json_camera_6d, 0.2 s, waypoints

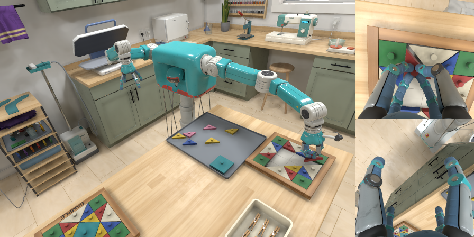R -275 -207 1230, 10 82 56, 72 33 -61, 126, tips 0 -73 123, 72 0 123, 0 72 123, -72 0 123. L 595 162 914, 24 89 40, 6 39 -92, 10, tips 0 11 122, 11 0 123, 0 -12 122, -12 0 122. Base. Camera 766, -10 -82 -56
{"right": {"position": [-0.275, -0.207, 1.230], "rotation": [0.690, -0.462, 0.558, 0.717, 0.332, -0.613], "gripper": 0.126, "thumb": [0.000, -0.073, 0.123], "index": [0.072, 0.000, 0.123], "middle": [0.000, 0.072, 0.123], "ring": [-0.072, 0.000, 0.123]}, "left": {"position": [0.595, 0.162, 0.914], "rotation": [0.969, -0.243, -0.038, 0.062, 0.393, -0.917], "gripper": 0.010, "thumb": [0.000, 0.011, 0.122], "index": [0.011, 0.000, 0.123], "middle": [0.000, -0.012, 0.122], "ring": [-0.012, 0.000, 0.122]}, "base": [0.000, 0.000, 0.000]}

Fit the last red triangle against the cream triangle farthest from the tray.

{"right": {"position": [-0.274, -0.208, 1.230], "rotation": [0.690, -0.461, 0.558, 0.717, 0.332, -0.613], "gripper": 0.126, "thumb": [0.000, -0.073, 0.123], "index": [0.072, 0.000, 0.123], "middle": [0.000, 0.072, 0.123], "ring": [-0.072, 0.000, 0.123]}, "left": {"position": [0.595, 0.164, 0.917], "rotation": [0.967, -0.249, -0.043, 0.060, 0.392, -0.918], "gripper": 0.000, "thumb": [0.000, 0.004, 0.119], "index": [0.001, 0.000, 0.117], "middle": [0.000, 0.000, 0.116], "ring": [0.000, 0.000, 0.116]}, "base": [0.000, 0.000, 0.000]}
